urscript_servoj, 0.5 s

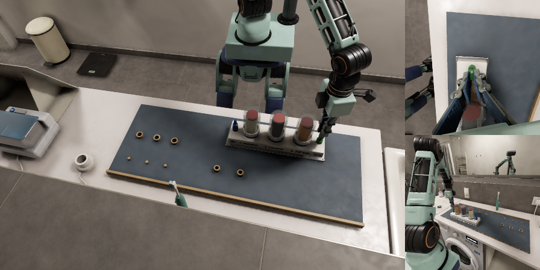R joints -22 31 13 95 -8 54 112, 473 271 122, 1 0 -100, 96 27 1, 8. Torso joints 419. Base. Camera 1085 81 914, -55 -19 -81, -20 97 -9
servoj([-0.3819, 0.5442, 0.2250, 1.6559, -0.1435, 0.9510, 1.9551])
rq_move(240)
set_torso([0.419])
set_base([0.000, 0.000, 0.0000])

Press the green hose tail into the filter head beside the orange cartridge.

servoj([-0.3846, 0.5599, 0.2202, 1.6694, -0.1473, 0.9215, 1.9573])
rq_move(255)
